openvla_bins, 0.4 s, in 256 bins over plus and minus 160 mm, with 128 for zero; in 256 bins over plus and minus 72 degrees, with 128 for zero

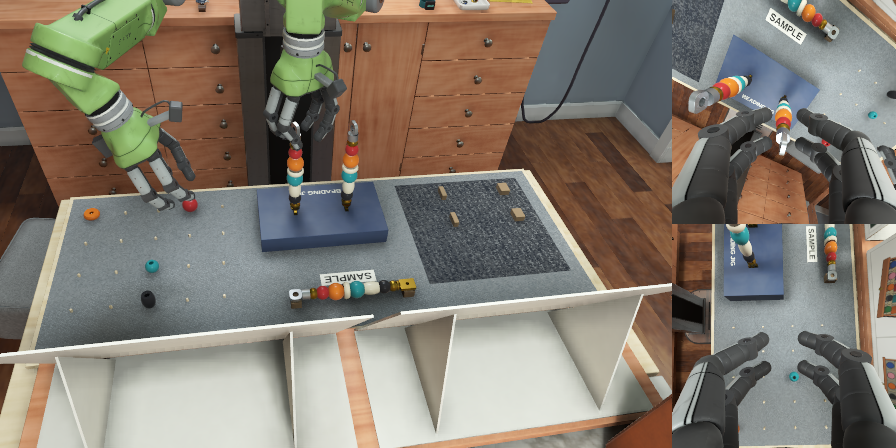R -253 -58 848, 37 60 71, 16 71 -69, 30, tips 18 -23 147, 18 23 147, -18 23 146, -18 -23 147. L -57 -151 875, -6 70 71, -78 41 -47, 25, tips 18 21 147, 18 -21 146, -18 -21 146, -18 21 146. Base. Camera 757, 6 -70 -71

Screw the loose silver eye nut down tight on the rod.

128 128 128 128 128 128 60 128 128 128 128 128 128 128 128 128 128 128 128 132 120 136 134 67 65 56 128 128 128 128 128 128 128 128 128 128 128 128 128 128 128
